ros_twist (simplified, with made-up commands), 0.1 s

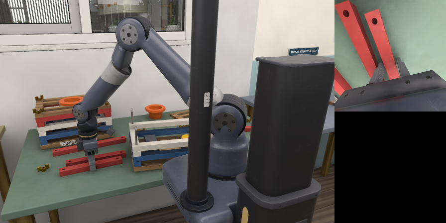R 362 389 15, 0 0 -100, -100 -5 0, 38. Base. Camera -546 417 549, 88 -33 -34, -35 -94 0

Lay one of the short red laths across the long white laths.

twist: {linear: {x: 0.000, y: 0.000, z: 0.000}, angular: {x: 0.00, y: 0.00, z: 0.00}}
gripper: {position: 0.001}
cmd_vel: {linear: {x: 0.000, y: 0.000}, angular: {z: 0.00}}
